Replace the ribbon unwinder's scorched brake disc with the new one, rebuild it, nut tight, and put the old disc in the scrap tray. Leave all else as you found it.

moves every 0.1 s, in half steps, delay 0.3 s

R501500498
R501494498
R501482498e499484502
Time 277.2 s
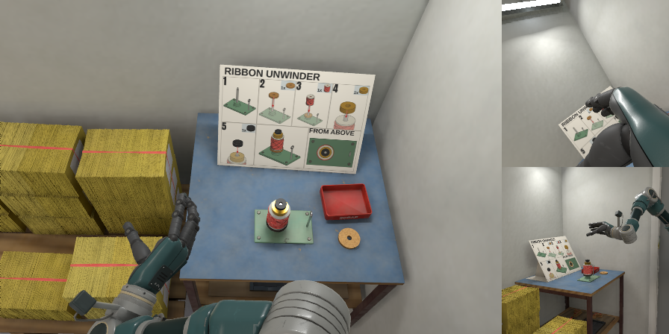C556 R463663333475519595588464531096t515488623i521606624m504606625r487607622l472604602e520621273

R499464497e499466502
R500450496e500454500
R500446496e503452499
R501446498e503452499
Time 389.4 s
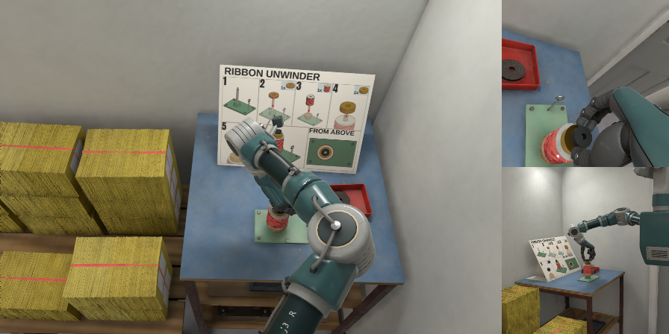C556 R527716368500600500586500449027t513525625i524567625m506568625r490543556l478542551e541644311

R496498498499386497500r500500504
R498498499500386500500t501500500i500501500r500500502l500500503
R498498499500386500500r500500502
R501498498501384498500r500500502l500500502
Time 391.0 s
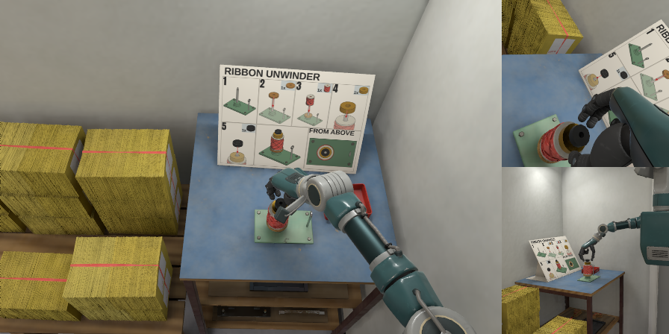C556 R527716368501600500438501578040t515519624i524574625m506574625r490540566l478539559e571653275

R496500498501384498500
R496500498499384497500
R495500497499384497500
R497498496499384497500e412494592
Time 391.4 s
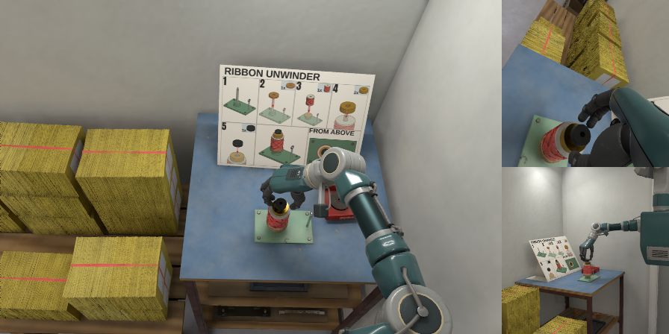C556 R527716368500600500402500521040t515519624i524574625m506574625r490540566l478539559e566659287

R497498496499382497500
R499496497500382496500
R497498496501384494500
R499496497499394493500
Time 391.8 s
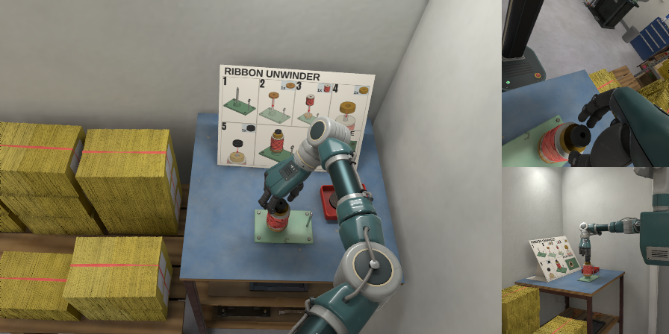C556 R527717368499600501418500443040t515519624i524574625m506574625r490540566l478539559e551660305

R502496496498434495500e465460520
R501496498500474496500
hold
hold
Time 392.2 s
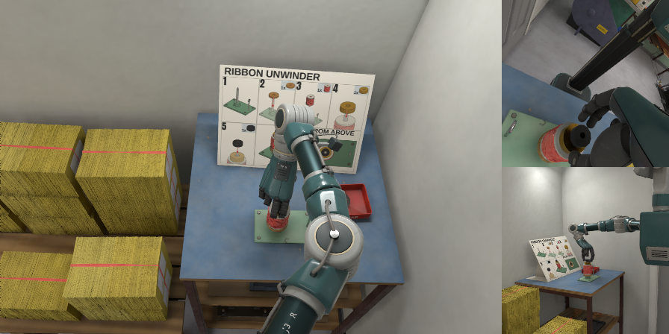C556 R526717368499600501484500401040t515519624i524574625m506574625r490540566l478539559e539656315

R499498497t500503500i500497500m500497500
R499496497t500509500i500492500m500492500
Rt500512500i500489500m500489500
R499498497t500510500i500490500m500493500
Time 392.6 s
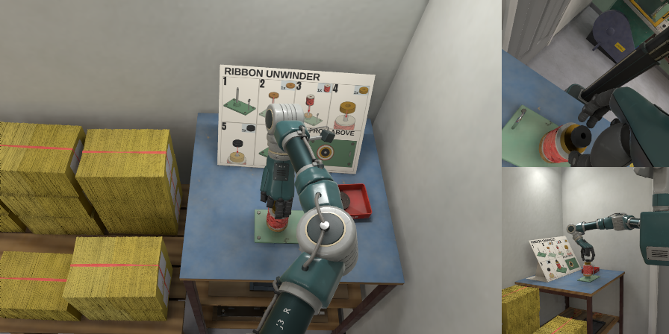C556 R527716368500600500495500400040t515519624i524574625m506574625r490540566l478539559e537653316

R499500497500506500500t500501499i499500500m500499499r500500499
R499500497500518500500t501506498i499500499m500497498r500500497l501500498
R499500497500554500500t501507498
R499498497500590500500r500500497l501500497e525512486
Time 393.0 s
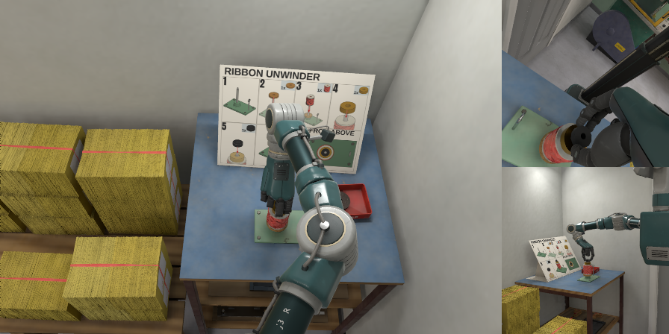C556 R527716368500600500495500400023t515528625i524565625m506566626r490540566l478539559e537653316

R499498497502610501500t501508498i500496499m500494498r500500497
R499498497502614501500t501509498m500493498r500500497l501500498
R499498497501616503500t501509498i499494499m499492498r500500497l500500498e577504438
R498498499501616503500t501511497m499491497r500500497l500500498
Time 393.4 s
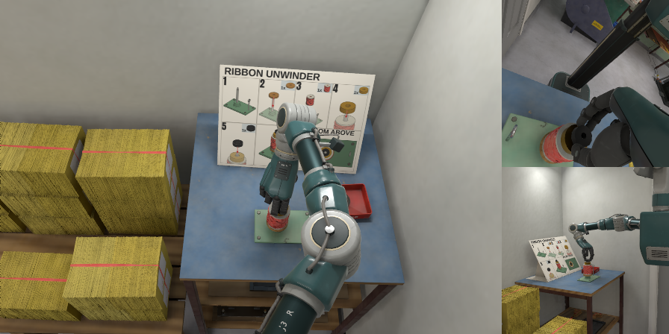C556 R527716368501600500461500408023t515529624i524566625m506567625r490540563l479539557e540655314

R498498499502616501500l500500498e579490412
R498498499504614502500r500501497l500501498
R500498500504614502500l500501498
R500498500502614501500e552490412
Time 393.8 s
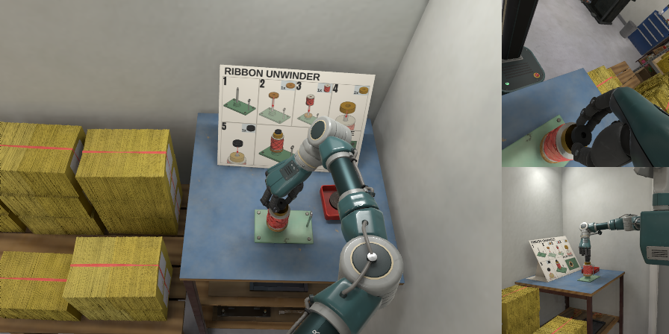C556 R527716368501600499406501465022t516530624i524566625m506567625r490540559l479539554e555655301

R500498500502602501500e536478431
R500498500504588500500t498510497r499501499l500501499
R502498501503580499500
R502498501503576499500
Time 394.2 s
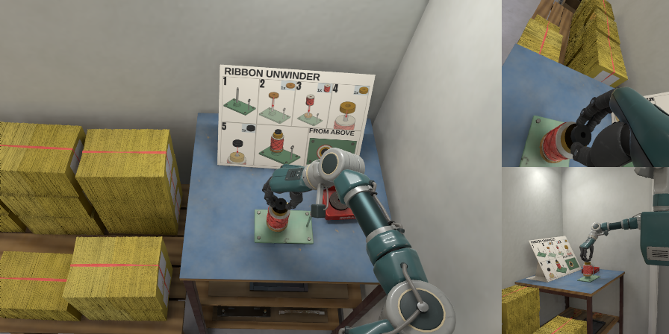C556 R527716368501600499410501543021t517530624i524566625m506567625r490541557l479540552e568653283

R502498501503572499500
R502498501503570499500e505508491
R502498501501574498500e502520501
R502498501501582498500
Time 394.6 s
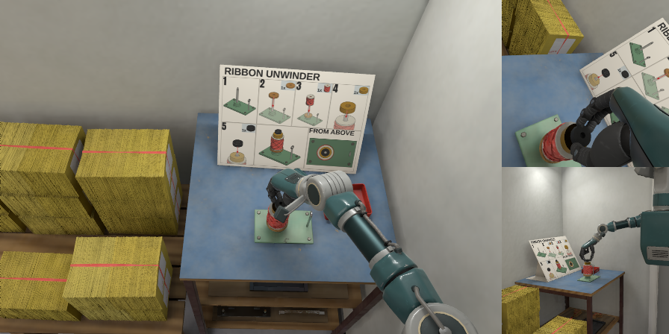C556 R527716368500600499449501586022t517529624i524565625m506566625r490542556l478541551e571649275

R502498501504588497500t497512497m500494498r500501500
R503498499504598497500
R503498499501608498500
R503498499501616498500
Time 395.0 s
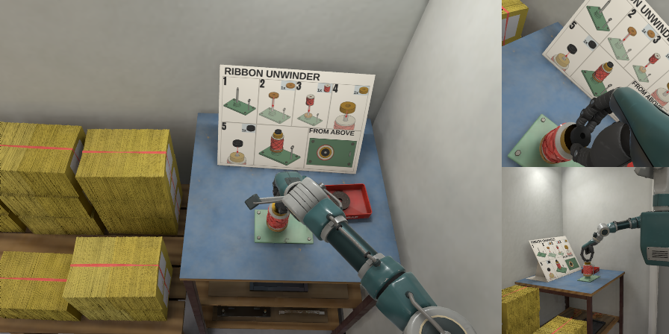C556 R526716368499600499499501600022t516528624i524565625m506565625r490542556l478541551e571651275

R503498499499616497500e441490589
R503498499499616497500
R502498496499616497500e432498580
R502498496498616499500t501514496i500498499
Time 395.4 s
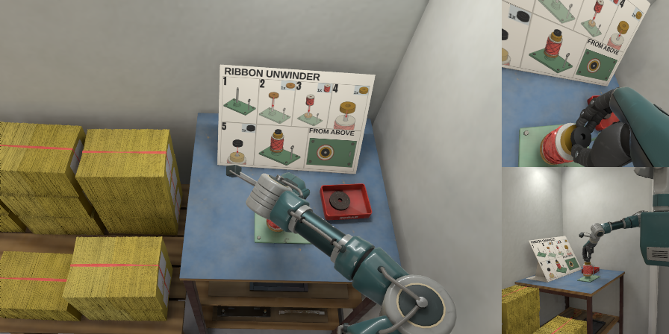C556 R526716368499600500567501575022t514527624i524564625m506565625r490543556l478541551e565650288

R500500496498616499500e428490564
R498500495498616499500e429478555
R498498495498604499500e433470547
R499498497498564499500
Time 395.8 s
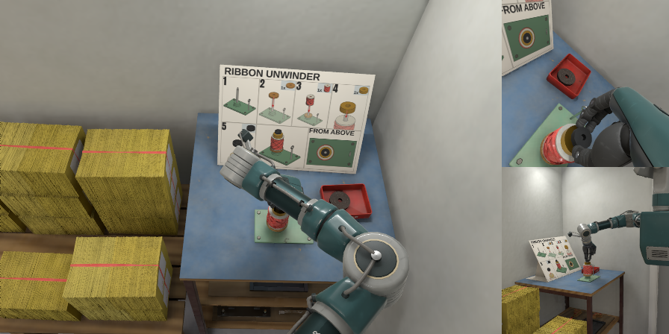C556 R527716369499600501600501502022t513527624i524563625m506565625r490543556l478541551e552650304

R499498497498524499500
hold
Rt503513497
R498498495501500498500t502509498m500495498
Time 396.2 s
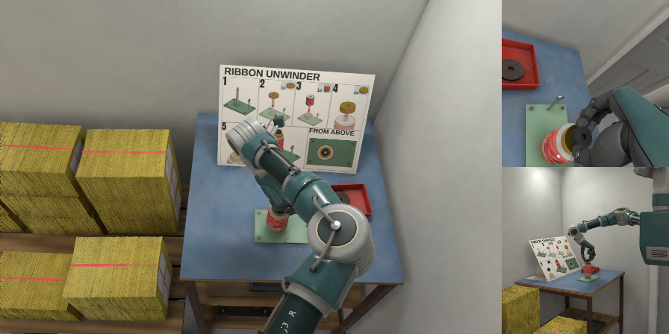C556 R527716369500600500579500439022t513528624i524564624m506566625r490543556l478541551e540645312

Rt500503500i500499500m500499500
R499498497t499500500i500501500m500501500
Rt499499500i500502500m500502500
R499498497500488500500t499499499i500503500m500502500
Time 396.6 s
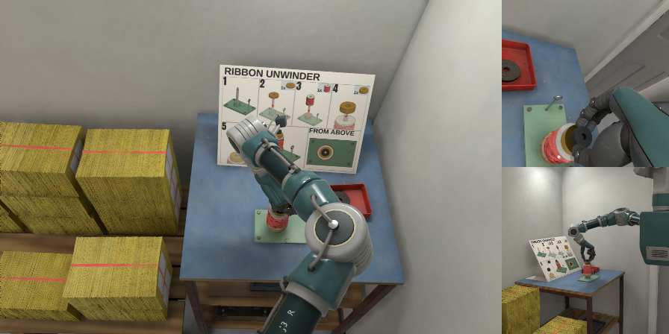C556 R527716368500600500578500437022t514528624i524564624m506566625r490543556l478541551e540645313

R499498497500450500500t500498499i500503500m500503500e514482487
R499498497500410500500t500494500i500506500m500506500r500499502l500499501
R497496496501388498500t501494500i500506500r500499504l500499503
R499498497501384498500t501495501i500505501m500504500r500499503e556480448
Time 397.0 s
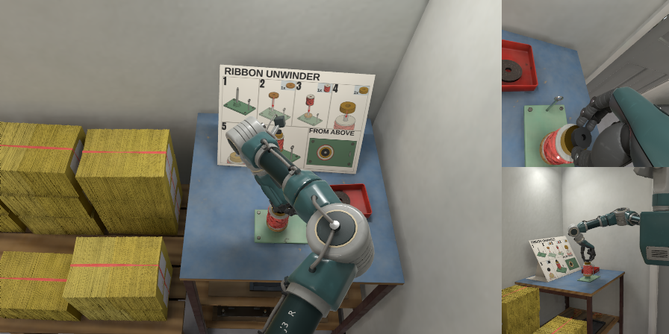C556 R527716368500600500582500442027t513525624i524566625m506568625r490543556l478541551e540645312

R498498499501384498500t501498500r500499506l501499505
R496498498499384497500t501500500e570514430
R498498499501386498500r500499505l500500503
R500498500501386498500r500500502l500500502
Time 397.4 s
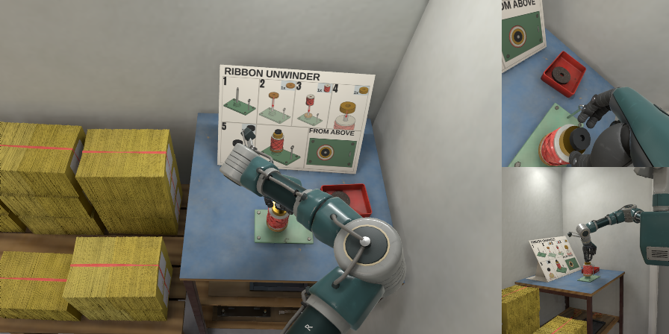C556 R527716368500600500599500516040t514519624i524573625m506574625r490541560l478540554e549640304

R500498500500388500500i500501500r500500502
R499498497500390500500e548518421
R499498497502402501500l501500501
R498498499502416501500
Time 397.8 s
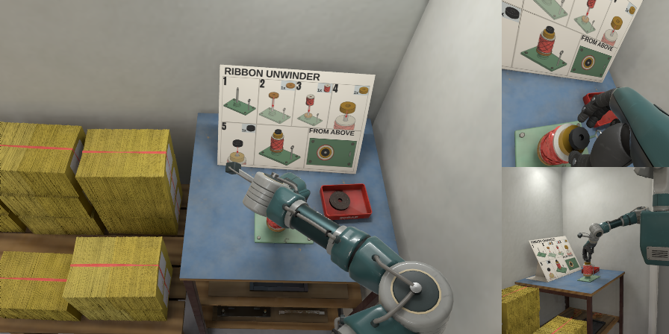C556 R527716368501600499556500583040t515519624i524574626m506574625r490540565l478540558e563643288

R500498500500424500500
R500498500500426500500
R500498500501428503500
R500498500499430502500e502532505
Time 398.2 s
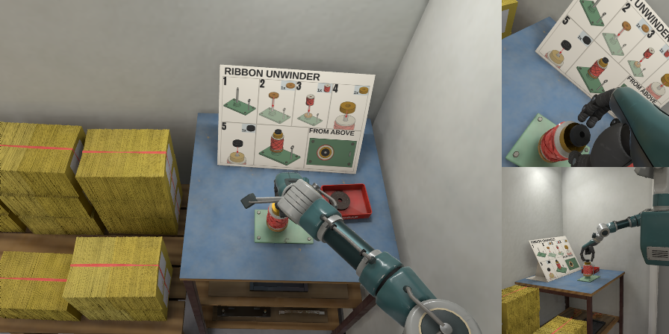C556 R527717368501600499492501600040t515519624i524575626m506574625r490540566l479540559e570647276

R500498500500426500500e498546517
R496498498500418500500e492552528
R496498498502412501500
R496498498500402500500
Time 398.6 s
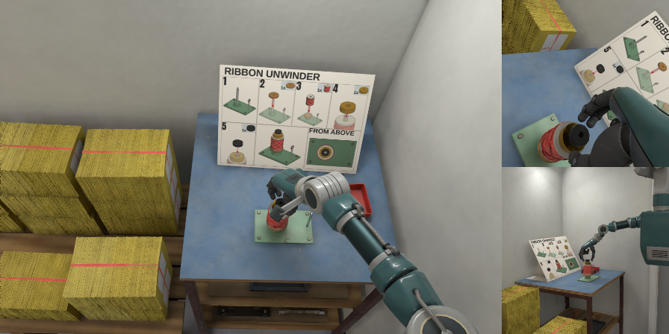C556 R527716368501600499445501583040t515519624i524575626m506574625r490540566l479540559e572650275

R496498498501392498500
R496500498501384498500
R497500496501382498500
R497500496499382497500e416502601
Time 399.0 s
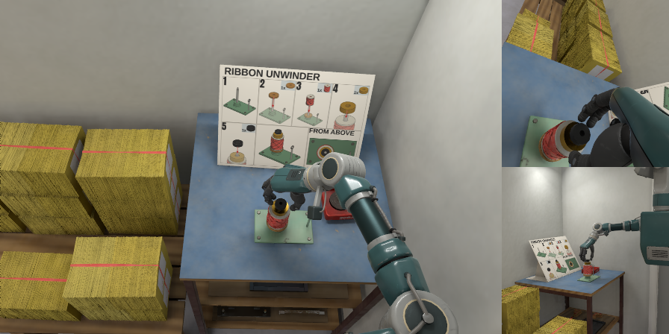C556 R527716368500600500406501533040t515519624i524575626m506574625r490540566l479540559e568658283

R497498496499384497500
R496496498497384496500
R497498496498384495500e418490568
R497498496500384496500
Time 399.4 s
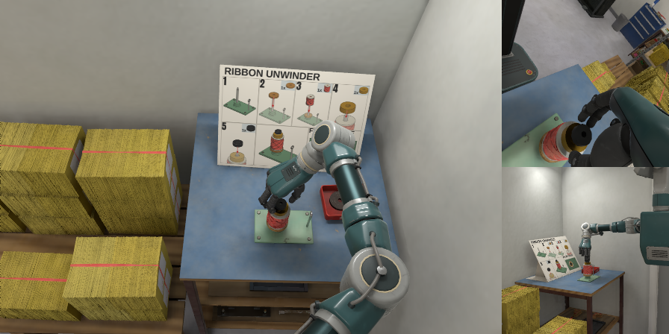C556 R527717368499600501412500453040t515519624i524575626m506574625r490540566l479540559e555660301

R499496497500390496500
R499496497500428496500e465462520
hold
hold
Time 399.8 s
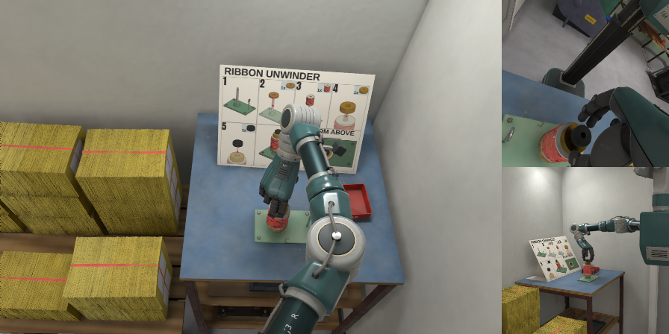C556 R526717368498600500473500404040t515519624i524575626m506574625r490540566l479540559e541658314

R502498496499500497500
hold
hold
hold
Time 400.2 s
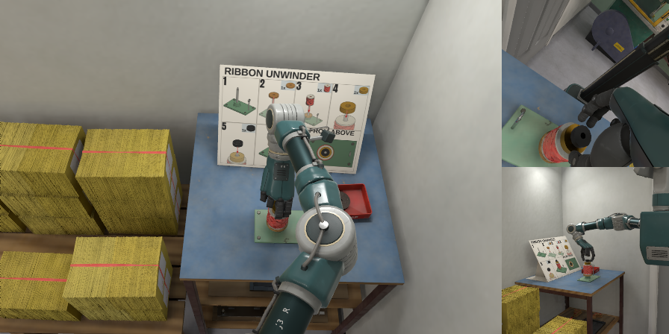C556 R527716368500600500495500400040t515519624i524575626m506574625r490540566l479540559e537653316

hold
Rt500505500i500494500m500495500
Rt500511500i500488500m500489500
R496500498503500499500t500511500i499488500m500488500
Rt500509501i499494500m500495500
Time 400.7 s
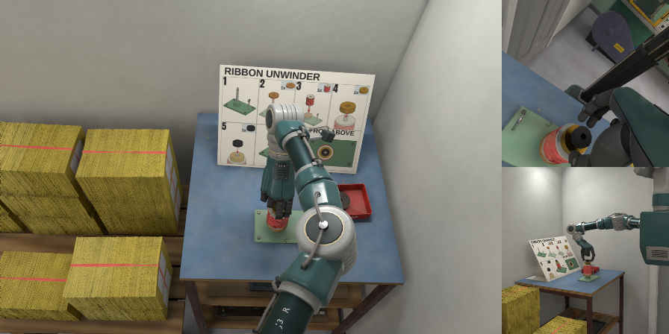C556 R527716368500600500495500400040t515519624i524574626m506574625r490540566l479540559e537653316

R498498499500506500500t500504499i499496499m500497499
R498500499500518500500t502518493i498489496m499491495r500500497l500500498
R496500498500552500500t504531486i497483493m499484492
R497500496502586501500t504532486i497481493m499483492r500500497l500500497
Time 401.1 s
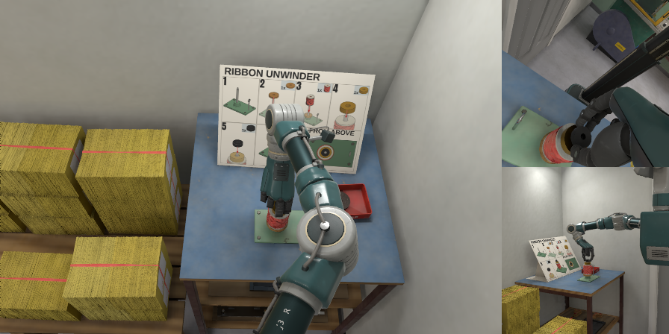C556 R527716368501600501495501400023t515527625i524565626m506566626r490540566l479540559e537653316

R499498497501606503500t504530487m500483493r500500497e546508468
R499498497501612503500t502523492i498485495m500486495r500500497l501501498
R498498499502612501500t502525491i498484495r500500497l501501498
R498498499502612501500t503528489i497482494m499484493r500500497l500501498e579498426
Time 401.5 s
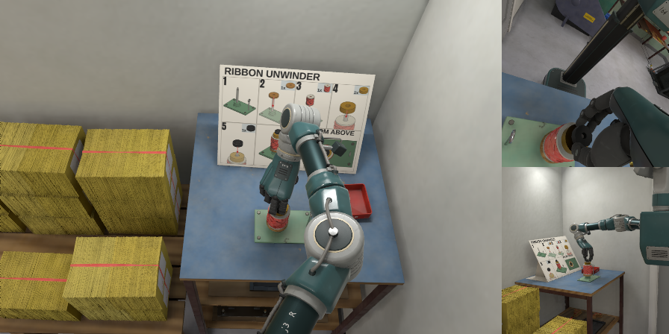C556 R527717368501600500453501412020t515530623i524564625m505565625r490540563l479540556e540655314

R498498499502612501500t503532486i496480493m499482492l500500498
R500498500502612501500t504533485r500501497l500500498
R500498500504612502500m500482492l500501498e566494408
R500498500504610502500i495480492
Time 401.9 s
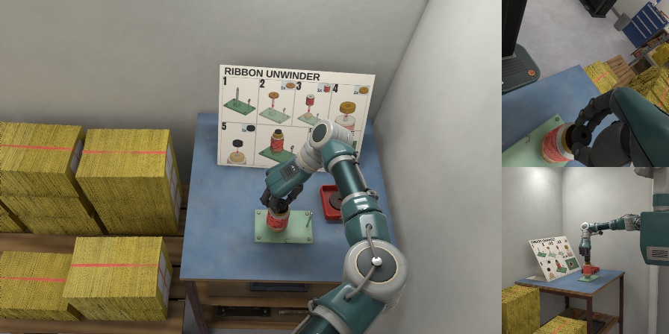C556 R527717368501600500404501471019t515530624i525564626m505565625r490540559l479541554e554655302

R500498500504600502500e538484430
R502498501502588501500t502533486r500501499l500500499
R502498501503580499500e517476459
R502498501503576499500t501532486m501484493r499501499
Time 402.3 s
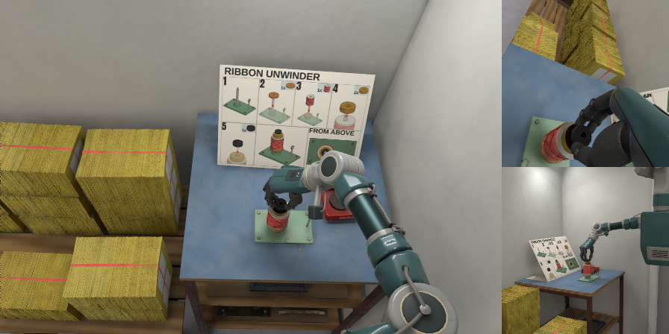C556 R527717368500600499412501547019t516530623i524564626m505564625r490541557l478542552e567653284

R502498501503572499500
R502498501501570498500t500531487i498480493m501485494r500501500e504498488
R503498499501572498500
R502498501502576496500
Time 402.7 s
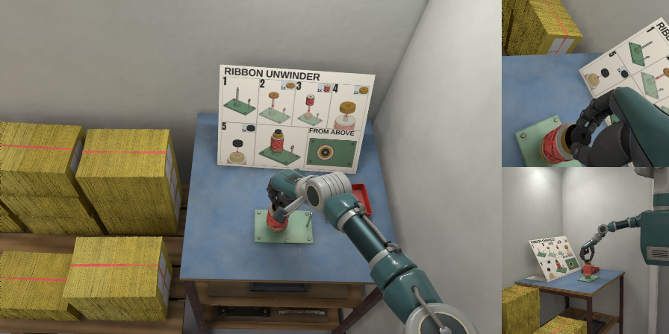C556 R526717368499600499450500587019t517529624i523564626m505564625r490542556l478542551e571649275

R502498501502580496500t500529488i496483493m499485493
R502498501501590498500t500528489i495484494m499486494
R502498501501602498500t500526491i496486495m499488495
R503498499501610498500e457480575
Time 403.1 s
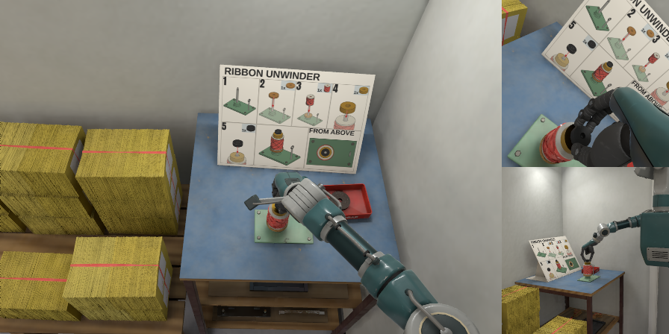C556 R526717368500600499499501600019t515529624i526563626m507564625r490543556l478542551e571648275

R503498499501612498500t502527490
R504498497501612498500e435486586
R504498497499612497500
R505498496498612499500t509527490m500487494e433500573
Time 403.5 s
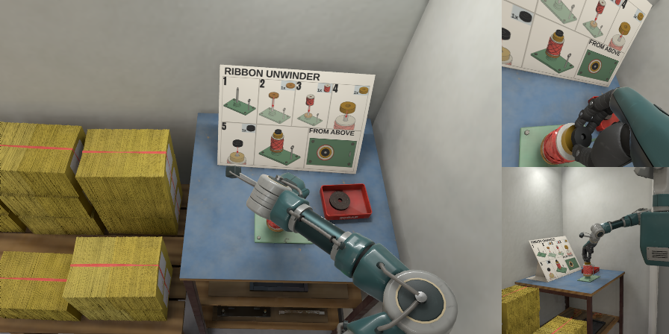C556 R526717368499600500565501576020t513528624i525562625m505564625r490543556l478542551e565646286

R503498495498606499500
R502498492498570499500t515526491i497489496
R499498493496530498500t517526491m499486494
Rt519526491m499485494
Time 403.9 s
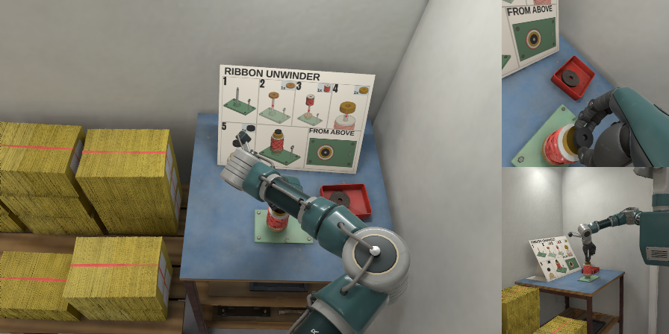C556 R527717369499600501600501508018t505529623i525560625m506565625r490543556l478542551e553644302

Rt520527491
R500498491t515521494i497493497m499488495
Rt504507499i499497499m499496499
Rt493500499i500501500m499500500
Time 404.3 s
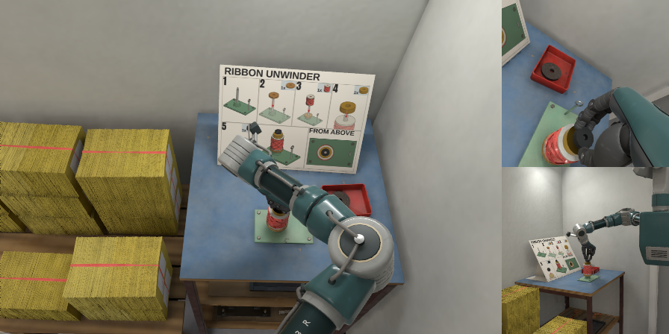C556 R527717369500600501599500487018t505529623i525559625m508566625r490543556l478542551e548645307

Rt494499499i500501500m499501500
Rt496499499i500502500m500502500
Rt498499499i500502500m500503500
R499498497t501496500i500507500m500505500r500499501l500499501
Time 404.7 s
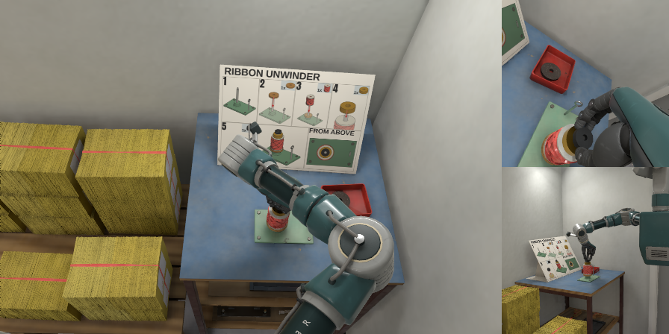C556 R527717369500600501599500487022t507527624i525561625m507567626r490543556l478542551e548645307

R498490499t506491501i499514500m500510500r500498504
R498480499503498499500t508487502i499519500m500514500l501498505
R498466495510494498500t507487501i499515500m499512500r500499507l501499504
R499454488520488497500t504492500m499506499
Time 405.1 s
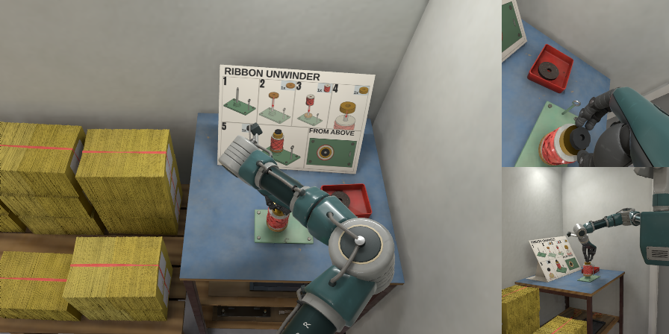C556 R527716368500600500599500486030t505523623i525567625m507571626r490542557l478541551e548645307

R500452482533480497500t502497500r500500504l500500502
R501456476544474498500t502499500r500500502
R503464468549470501500l500500502e567498418
R505468464550468503500
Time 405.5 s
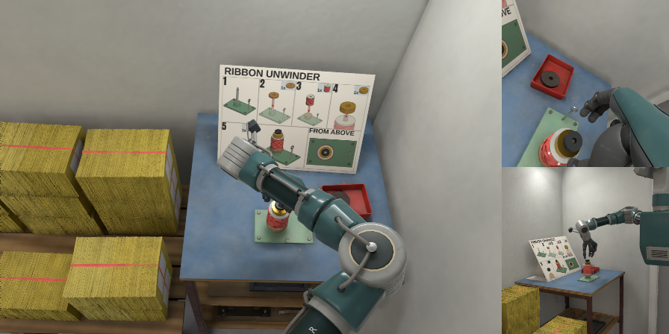C556 R527709368501600510600499493059t513510624i524584625m506584625r490540564l479540556e551643303

R506470458551466506500l500500502
R508472454549468510500
R508470454542472510500
R506472458532478508500l501500501
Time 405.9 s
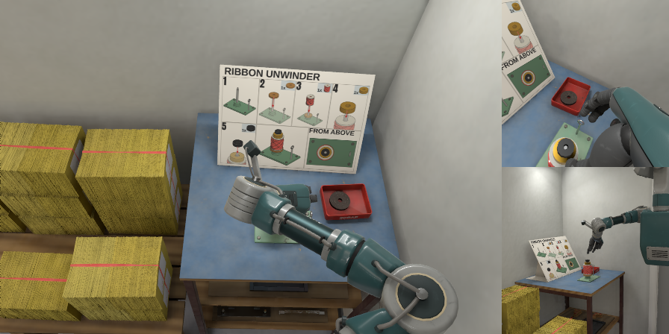C556 R528702363494590542599500514060t515509624i524585625m506584625r490540566l478540558e564643287

R500482473518488505500
hold
hold
R498500499500500500500
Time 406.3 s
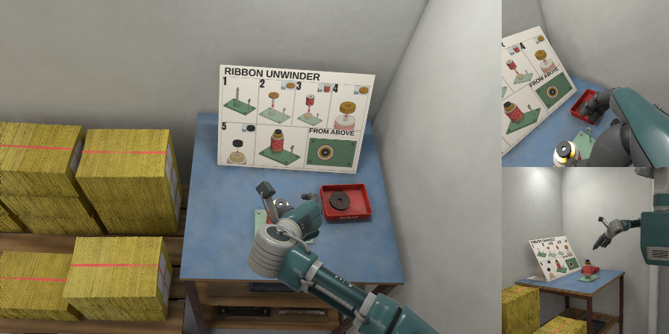C556 R529695355479575563595499532060t515509624i524585625m506584625r490540566l479539559e575652264

R499500497
hold
hold
hold
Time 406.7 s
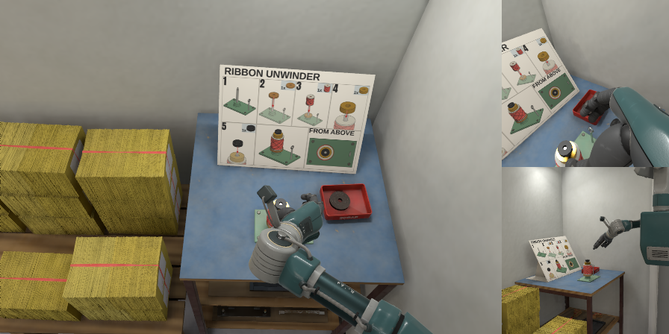C556 R529695355479574563595500533060t515509624i524585625m506584625r490540566l479539560e576653262

hold
hold
hold
hold
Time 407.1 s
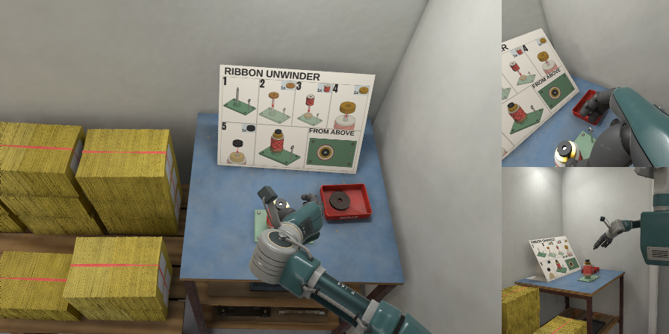C556 R529695355478574563595500532060t515509624i524585625m506584625r490540566l479539560e576653261

hold
hold
hold
hold
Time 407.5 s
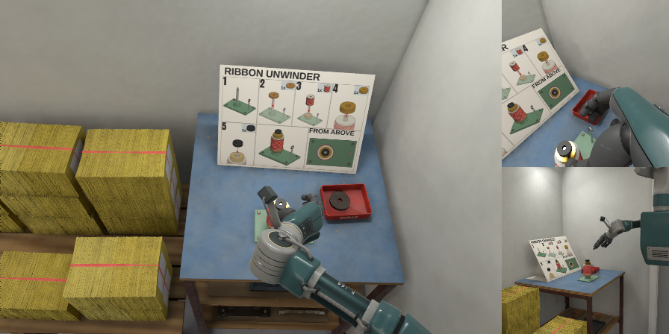C556 R529695355479574563595500532060t515509624i524585625m506584625r490540566l479539560e576653261

done
